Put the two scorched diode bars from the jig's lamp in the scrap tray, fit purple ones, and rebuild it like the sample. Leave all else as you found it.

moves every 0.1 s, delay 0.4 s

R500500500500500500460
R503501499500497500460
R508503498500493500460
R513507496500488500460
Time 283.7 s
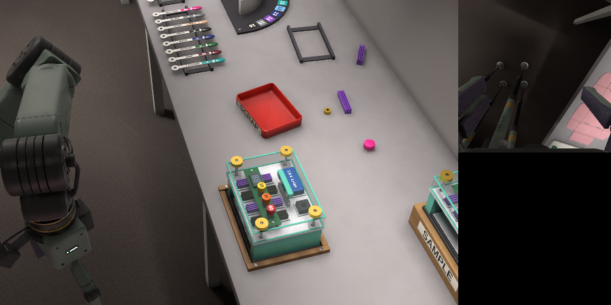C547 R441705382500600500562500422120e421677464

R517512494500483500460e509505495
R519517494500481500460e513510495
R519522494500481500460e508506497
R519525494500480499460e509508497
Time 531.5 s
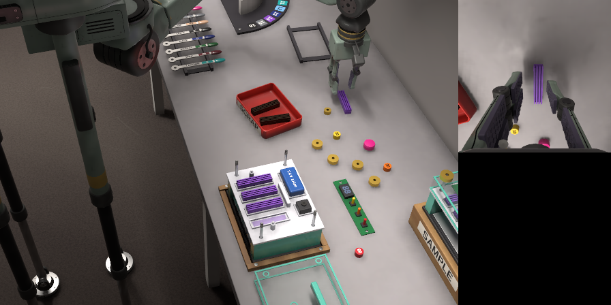C547 R570769564500600500599500514034e496710615

R504518502
R501518501
R500513500
R500508500
R500505500
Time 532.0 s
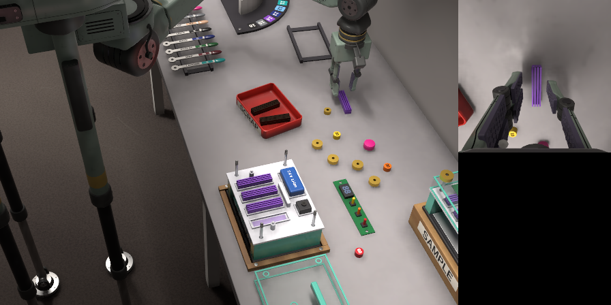C547 R571772564500600500599500514034e496711615

hold
R500500500
R500499500500500500478
hold
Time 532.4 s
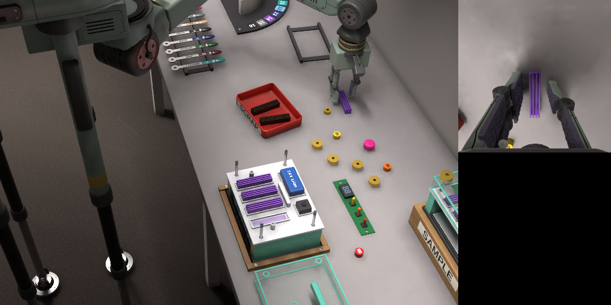C547 R572777564500600500599500514034e497714615

hold
hold
hold
hold
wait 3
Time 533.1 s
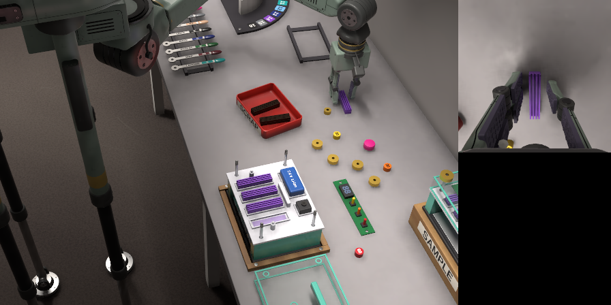C547 R572778564500600500599500514034e497714615

R500500500500500500494
hold
hold
hold
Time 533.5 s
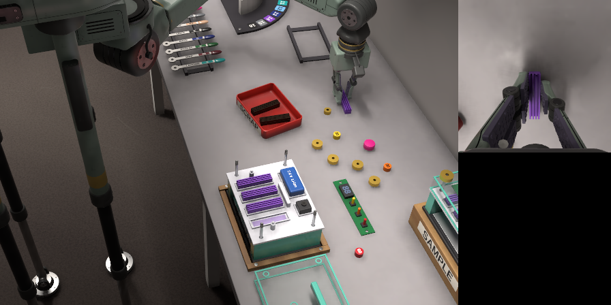C547 R572778564500600500599500514016e497714615

hold
R500493500
R500484500
R500469500
R500458500
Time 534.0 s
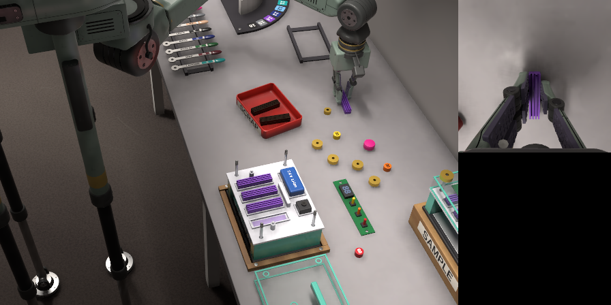C547 R572778564500600500599500514015e497714615

R499449499
R498448496500501500500
R494452486500505500500
R489460474500510501500
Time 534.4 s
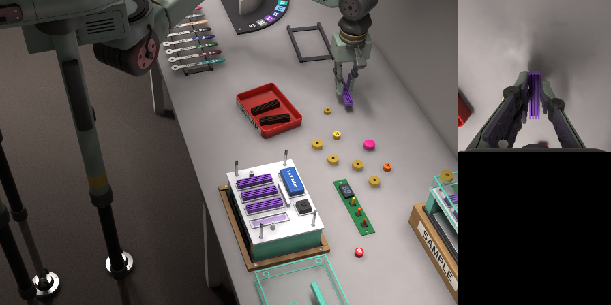C547 R572768564500600500599500514015e496711615

R484473461501515501500
R480487455501517500500
R479496452500518500500
R478499451499518501500
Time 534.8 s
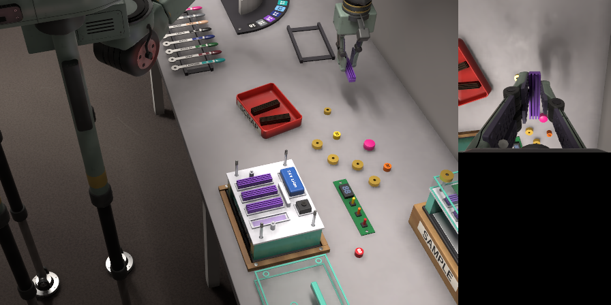C547 R570747560501600500600499509015e496700613

R478501451499519501500
R478500451499519500500
R478500451499519500500
R478500451500519501500
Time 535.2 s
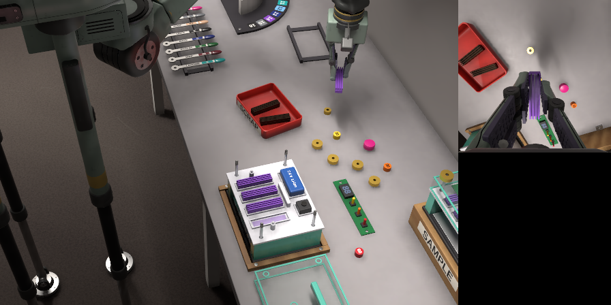C547 R561742541500600501599500484015e500696607

R479500452500518501500
R478500451499518500500
R478500451499519500500
R478500451500519500500
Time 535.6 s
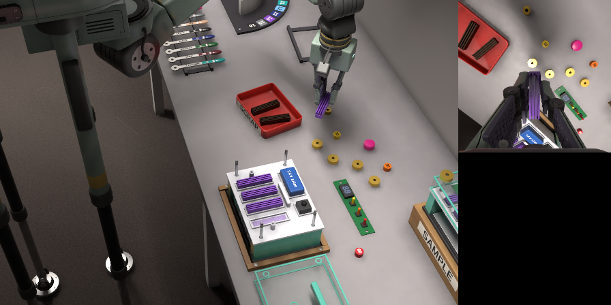C547 R552742520500600500590500457015e508695599

R478500451500519500500
R478500450499519500500
R479500451499518500500
R479500452499518501500
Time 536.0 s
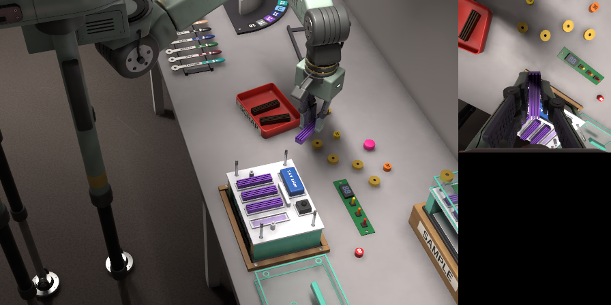C547 R542742499500600500575500434015e516694586

R478500451500519501500
R478500452500518500500
R482502459499515499500
R487506469499512500500
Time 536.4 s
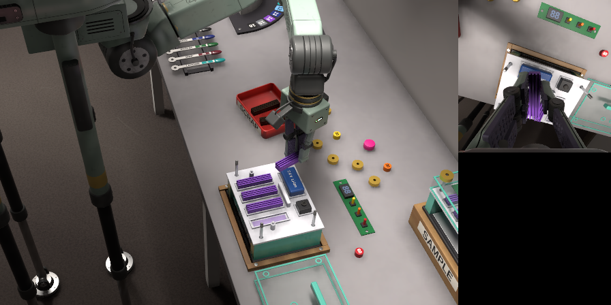C547 R533742478500600500554500416015e524694569

R492517482499507500500
R497527493
R500526499
R500519500
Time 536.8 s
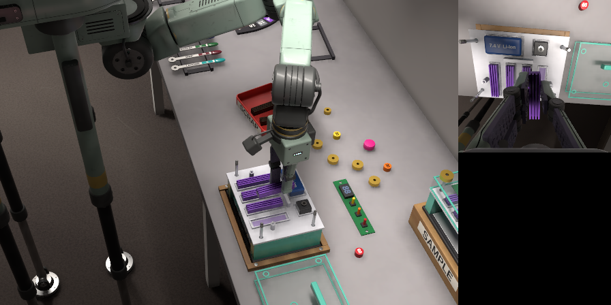C547 R524743459500600501531501405015e527694549

R500510500
hold
hold
hold
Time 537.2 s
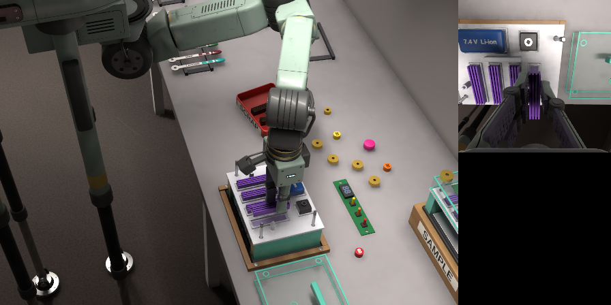C547 R523752455500600500527500404015e529698545

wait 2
R500505501500501500500
R500510501
R500513500
R500513500
R500510500
